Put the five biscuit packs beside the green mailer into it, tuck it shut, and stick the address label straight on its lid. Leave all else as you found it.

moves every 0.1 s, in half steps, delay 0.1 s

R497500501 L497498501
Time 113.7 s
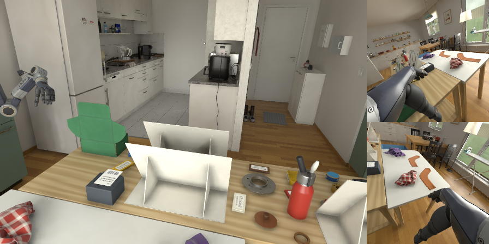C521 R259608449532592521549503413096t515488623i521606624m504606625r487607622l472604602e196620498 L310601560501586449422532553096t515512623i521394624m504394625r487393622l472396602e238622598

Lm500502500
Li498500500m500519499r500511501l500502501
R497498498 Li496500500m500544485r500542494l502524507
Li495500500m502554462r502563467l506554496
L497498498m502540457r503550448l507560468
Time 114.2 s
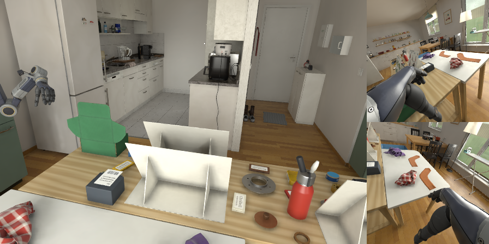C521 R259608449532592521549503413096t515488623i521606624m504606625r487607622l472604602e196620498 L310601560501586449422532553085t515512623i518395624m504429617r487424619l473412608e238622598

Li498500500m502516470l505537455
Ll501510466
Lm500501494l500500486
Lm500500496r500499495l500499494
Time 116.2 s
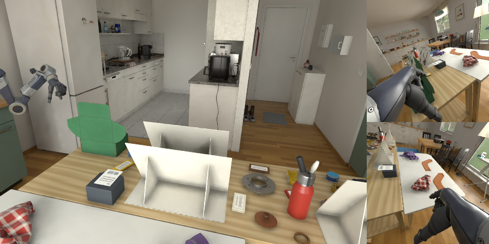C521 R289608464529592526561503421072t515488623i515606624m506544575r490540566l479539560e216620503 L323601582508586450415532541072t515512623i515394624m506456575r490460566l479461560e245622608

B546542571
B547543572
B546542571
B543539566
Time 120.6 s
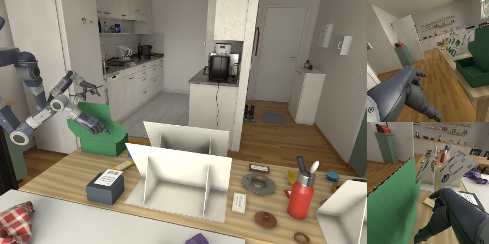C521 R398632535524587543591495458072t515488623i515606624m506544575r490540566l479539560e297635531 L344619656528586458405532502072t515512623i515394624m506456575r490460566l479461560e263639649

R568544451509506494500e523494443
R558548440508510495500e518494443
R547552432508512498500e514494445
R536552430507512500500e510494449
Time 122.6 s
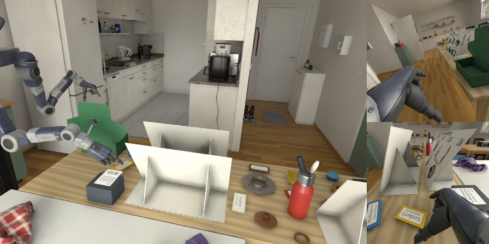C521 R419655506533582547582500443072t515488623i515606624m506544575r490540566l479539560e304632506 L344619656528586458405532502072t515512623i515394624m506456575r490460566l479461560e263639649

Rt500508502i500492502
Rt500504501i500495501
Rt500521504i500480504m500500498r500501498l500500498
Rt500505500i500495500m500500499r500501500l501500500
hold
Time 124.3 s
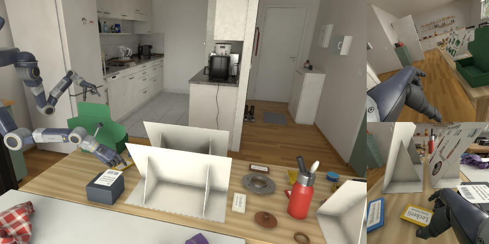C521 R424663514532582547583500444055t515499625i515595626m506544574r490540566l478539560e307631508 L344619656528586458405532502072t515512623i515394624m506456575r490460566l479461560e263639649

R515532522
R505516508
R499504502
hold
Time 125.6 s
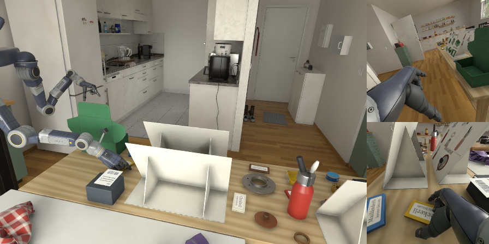C521 R427672518533582547582500443056t516498624i515595626m506544574r490540566l478539560e310628510 L344619656528586458405532502072t515512623i515394624m506456575r490460566l479461560e263639649

Rt498500500i499500500
Rt498500500
hold
hold
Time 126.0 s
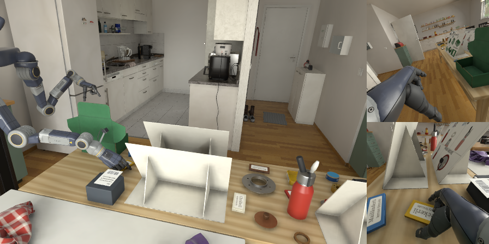C521 R428672518532582547582500443056t515499625i515595626m506544574r490540566l478539560e310628510 L344619656528586458405532502072t515512623i515394624m506456575r490460566l479461560e263639649

hold
R497502498t499504500i500496500
R497504498
Ri500496500
Rt499505500i500496500
Ri500496500
Rt499505500i500495500
Rt499505500i500495500
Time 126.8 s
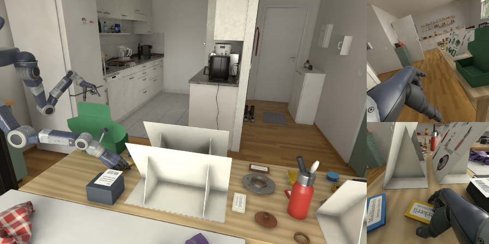C521 R427672518533582547582500443049t516503624i515590625m506544574r490540566l478539560e310628510 L344619656528586458405532502072t515512623i515394624m506456575r490460566l479461560e263639649

R497504501t499505500i500495500
Rt499505500i500495500
Rt499505500i500495500
Rt498505500i499495500
Rt498505500i499495500
Ri499495500
Rt499504500i500495500
Rt499504500i500495500
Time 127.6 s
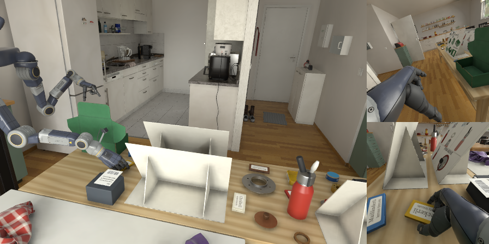C521 R427672518533582547582499443038t516509624i515582625m506544574r490540566l478539560e310628510 L344619656528586458405532502072t515512623i515394624m506456575r490460566l479461560e263639649

Rt499504500i500495500
Rt499504500i500495500
Rt499504500i500499500
Rt499502500i500497500
Rt499509499i501491499m500500498r500501498l501500498
Rt499515498i501484497m500500497r500500497l501500497
Rt499517498i501482497m500500497r500500497
Rt499519497i501482497m500500497r500500497l501500497
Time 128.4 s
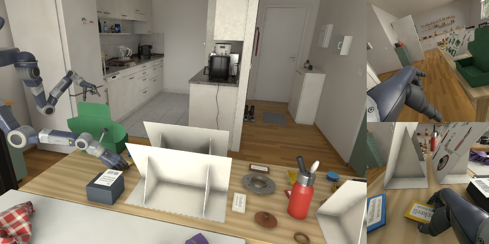C521 R427672518533582547582500443033t517513624i515578625m506544573r490540564l479539558e310628510 L344619656528586458405532502072t515512623i515394624m506456575r490460566l479461560e263639649

Rm500500497r500500497
R497502498m500500497r500500497l500500498
R497484498m500500497r500500497l500500498
R497460498
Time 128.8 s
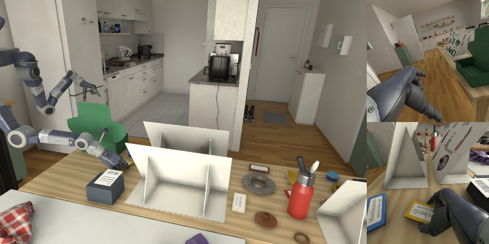C521 R427671518533582547582500443032t516514624i515578625m506544568r491540560l479539555e310628510 L344619656528586458405532502072t515512623i515394624m506456575r490460566l479461560e263639649

R498434499t501518498m500500497r500501497l500501498
R498424499
R498434499t502518498m500500497l500501498
R498454499m500501498r499501499
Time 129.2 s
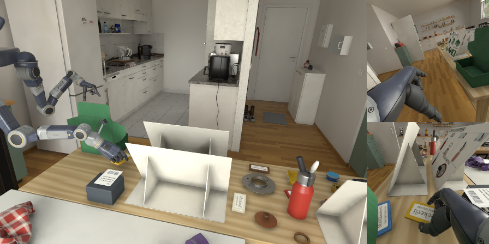C521 R427658518533582547582500443032t515513624i514578625m506544565r491541557l479540553e310628510 L344619656528586458405532502072t515512623i515394624m506456575r490460566l479461560e263639649

R498476499
hold
Rm500500499r500502499l500501499
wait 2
R498496496
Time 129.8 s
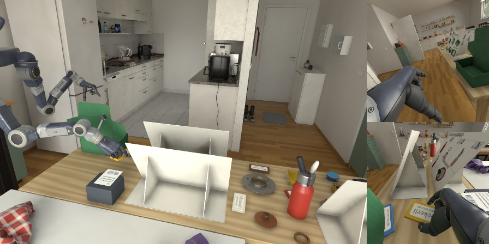C521 R427654518533582547582500443033t516514624i514578625m506545563r490543556l478541551e311628510 L344619656528586458405532502072t515512623i515394624m506456575r490460566l479461560e263639649

R497490486
R496482473e505494482
R493474460499500502500e504492472
R488466445e504490464
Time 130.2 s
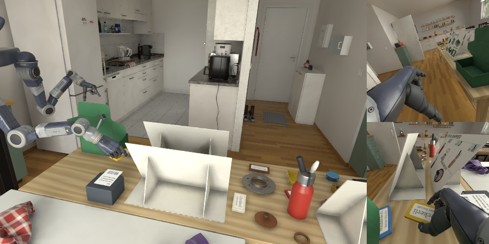C521 R427651514532582547582500443033t516514624i514578625m506545562r490543556l478541551e311627508 L344619656528586458405532502072t515512623i515394624m506456575r490460566l479461560e263639649

R484460437497498501500e501490458
R478454431496496502500e498488448
R470450425498496503500e495486442
R460450422498494503500e488486437
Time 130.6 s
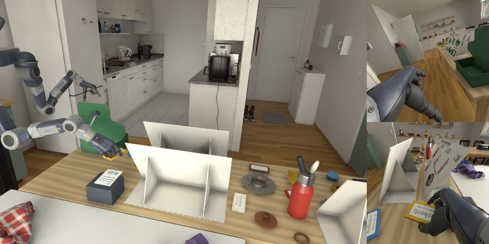C521 R423642500530584545583500445033t516514624i514578625m506545562r490543556l478541551e311625499 L344619656528586458405532502072t515512623i515394624m506456575r490460566l479461560e263639649

R452450421496490502500e479486434
R441452426496488502500e471484431
R432454432496486502500e464484431
R423458438496482502500e456486433
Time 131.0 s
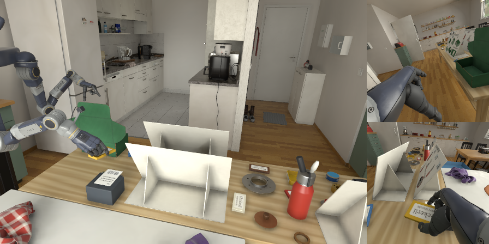C521 R412632483526586545587500451033t516514624i514578625m506545562r490543556l478541551e306623484 L344619656528586458405532503072t515512623i515394624m506456575r490460566l479461560e263639649

R415466447496480502500e449488436
R409472457496478502500e441490440
R405478469496476502500e436490448
R404484478496476502500e433492456
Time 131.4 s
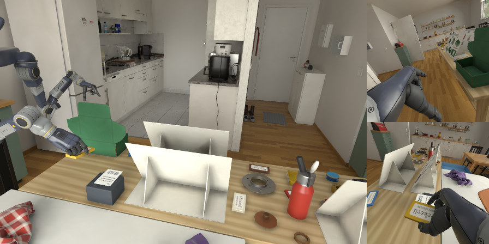C521 R393625472518588545593499465033t516514624i514578625m506545562r490543556l478541551e294621470 L344619656528586458405532502072t515512623i515394624m506456575r490460566l479461560e263639649

R403490487496476502500e432494465
R406496494496476502500e431496474
R412498500496478502500e435496482
R420502505499478502500e439498487
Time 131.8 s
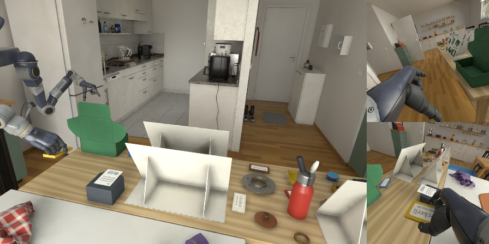C521 R372624469509589544598500482033t516514624i514578625m506545562r490543556l478541551e278620462 L344619656528586458405532503072t515512623i515394624m506456575r490460566l479461560e263639649

R428502508499480502500e446500491
R437502509497484501500e453500495
R447502508497486501500e461500498
R458500509499488502500e471498500
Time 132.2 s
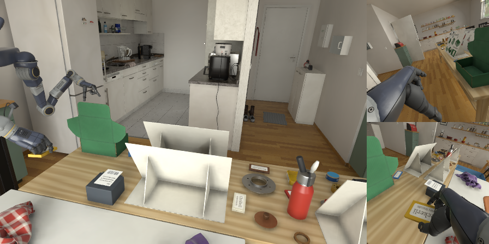C521 R356624470502590542600500495033t516514624i514578625m506545562r490543556l478541551e266620460 L344619656528586458405532502072t515512623i515394624m506456575r490460566l479461560e263639649

R470500506500492500500e481498500
R483500503500496500500e488500500
R492500502e497498498
hold
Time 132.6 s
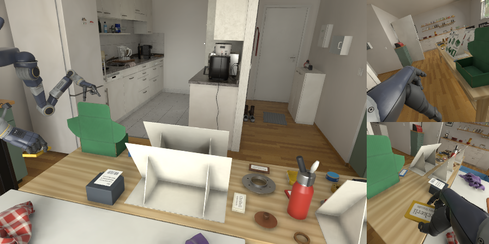C521 R351625471500591542600500500033t516514624i514578625m506545562r490543556l478541551e261620460 L344619656528586458405532502072t515512623i515394624m506456575r490460566l479461560e263639649

hold
hold
B500502498
B500508495
B500514490
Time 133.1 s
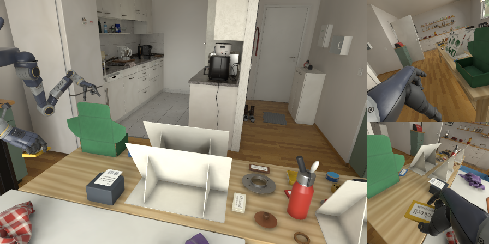C521 R350625471500591542600500500033t516514624i514578625m506545562r490543556l478541551e260620461 L345619655528586458405532503072t515512623i515394624m506456575r490460566l479461560e263639649

B501520485
B501527481
B501533477
B502538473
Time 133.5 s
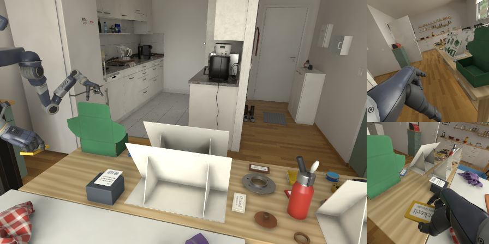C521 R346625476502591542600500495033t516514624i514578625m506545562r490543556l478541551e256620469 L349619661526586456406532508072t515512623i515394624m506456575r490460566l479461560e267639657

B502543469
B502548466
B503552463
B503556460
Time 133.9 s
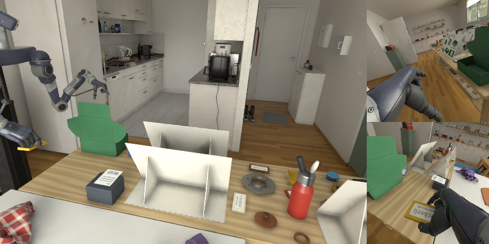C521 R337625486506591542599500485033t516514624i514578625m506545562r490543556l478541551e247620487 L359619669521586454407532517072t515512623i515394624m506456575r490460566l479461560e276639673

B503560457
B504563454
B505566452
B504568451
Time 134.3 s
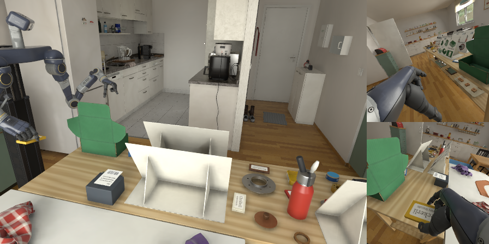C521 R327625501512591541596500471033t516514624i514578625m506545562r490543556l478541551e239620513 L374619680515586452410532530072t515512623i515394624m506456575r490460566l479461560e291639694

R501498503 B504570450
B505571449
B505572449
B505571449
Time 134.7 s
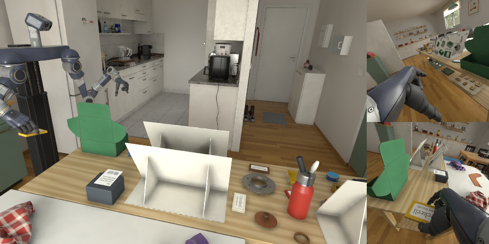C521 R318625520518591538590500457033t516514624i514578625m506545562r490543556l478541551e233620546 L392619690507586450416532543072t515512623i515394624m506456575r490460566l479461560e313639716

B505570449
B504569450
B504568451
B504566453
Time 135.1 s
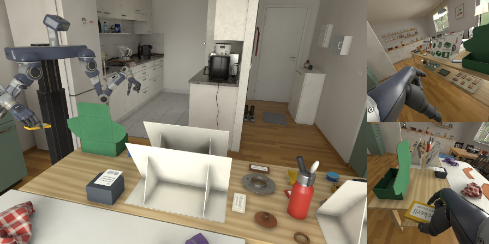C521 R313625540524591535582500443033t516514624i514578625m506545562r490543556l478541551e232620579 L413619696499586449424532556072t515512623i515394624m506456575r490460566l479461560e338639735

B504563455
B503560457
B503556460
B503551463
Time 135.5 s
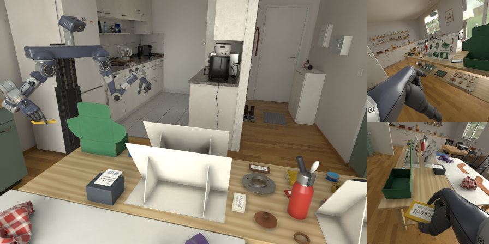C521 R311625559528591531574500432033t516514624i514578625m506545562r490543556l478541551e236620609 L431619699492586450432532566072t515512623i515394624m506456575r490460566l479461560e363639748

B502547466
B502542470
B502537474
B501531478
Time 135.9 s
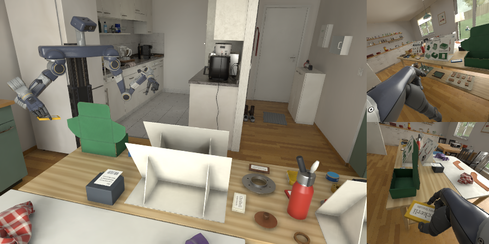C521 R311625572531591528566500425033t516514624i514578625m506545562r490543556l478541551e242620631 L445619700487586451439532572072t515512623i515394624m506456575r490460566l479461560e383639756

B501525482
B501519486
B500513490
B500507495
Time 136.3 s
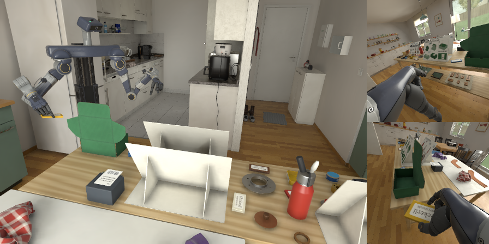C521 R311625579533591526562500422033t516514624i514578625m506545562r490543556l478541551e246620642 L452619700484586452443532575072t515512623i515394624m506456575r490460566l479461560e394639759

B501503498
B503505496
B506510492
B509516487
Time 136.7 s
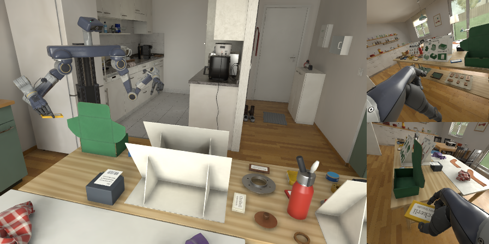C521 R311625580534591526561500421033t516514624i514578625m506545562r490543556l478541551e247620644 L453618698484586452444532576072t515512623i515394624m506456575r490460566l479461560e397639759

B512521483
B515527479
B518531475
B521535471
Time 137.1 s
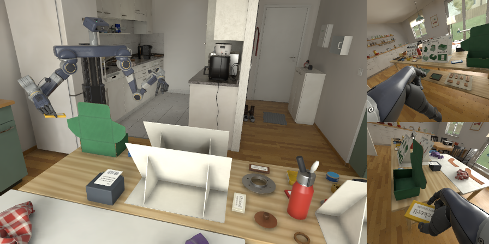C521 R315625583535591524557500418033t516514624i514578625m506545562r490543556l478541551e254620650 L463619693481586453448532579072t515512623i515394624m506456575r490460566l479461560e409639757

B524540467
B527544464
B529547462
B531550459
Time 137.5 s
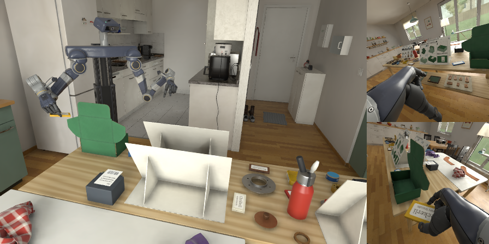C521 R321625586537591520548500412033t516514624i514578625m506545562r490543556l478541551e267620659 L480619680477586455457532584072t515512623i515394624m506456575r490460566l479461560e432639750

B533553456
B535555454
B536557453
B537559452
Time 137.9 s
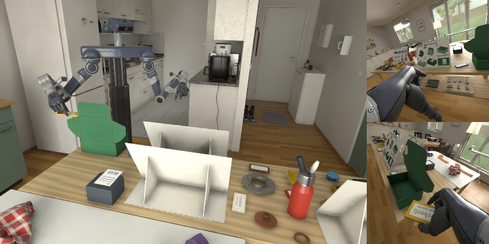C521 R330625590540591515535500406033t516514624i514578625m506545562r490543556l478541551e286620670 L501619661470586459469532589072t515512623i515394624m506456575r490460566l479461560e462639737

B537560451
B538561450
B538561450
B538560450
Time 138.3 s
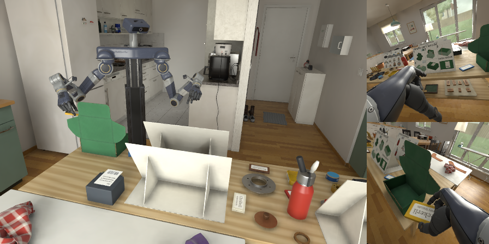C521 R341625593541591509521500402033t516514624i514578625m506545562r490543556l478541551e309620678 L521619637464586464483532593072t515512623i515394624m506456575r490460566l479461560e494639718

B537559451
B536558452
B535557453
B534554455
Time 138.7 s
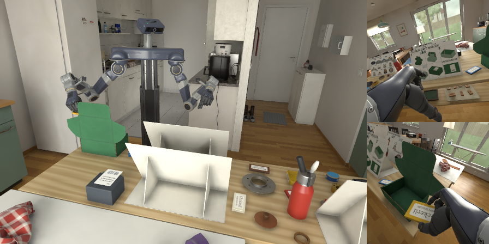C521 R352625594542591502505500400033t516514624i514578625m506545562r490543556l478541551e334620683 L536619611459586470497532595072t515512623i515394624m506456575r490460566l479461560e522639695

B532552457
B530549460
B528545463
B525541466
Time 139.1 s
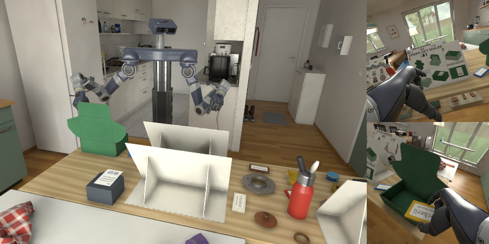C521 R362625594542591497492500400033t516514624i514578625m506545562r490543556l478541551e355620685 L546619586456586475510532594072t515512623i515394624m506456575r490460566l479461560e544639671

B523538469
B520534473
B517529477
B514524480
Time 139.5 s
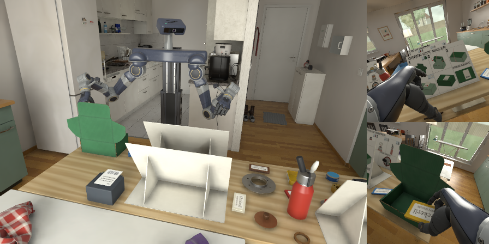C521 R368625592542591493483500401033t516514624i514578625m506545562r490543556l478541551e371620684 L552619568454586479518532593072t515512623i515394624m506456575r490460566l479461560e557639652

B511518484
B508513489
B505508494
hold
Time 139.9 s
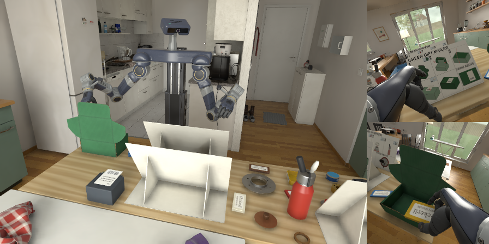C521 R371625592541591491479500402033t516514624i514578625m506545562r490543556l478541551e379620683 L553619559453586481522532592072t515512623i515394624m506456575r490460566l479461560e563639641

hold
hold
hold
hold
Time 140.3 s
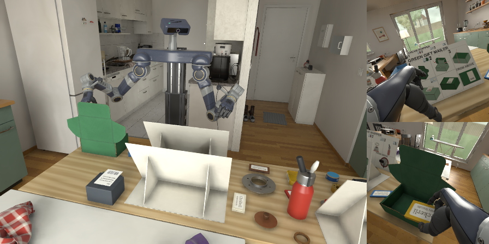C521 R371625592541591491479500402033t516514624i514578625m506545562r490543556l478541551e380620683 L553619560453586481522532592072t515512623i515394624m506456575r490460566l479461560e564639641

L503502502500498500500t500499500i500501500
L505504510501492503500t500491502i500508502
L507508519501482503500t500491501i500509501
L510512525502474504500t500492501i500508501
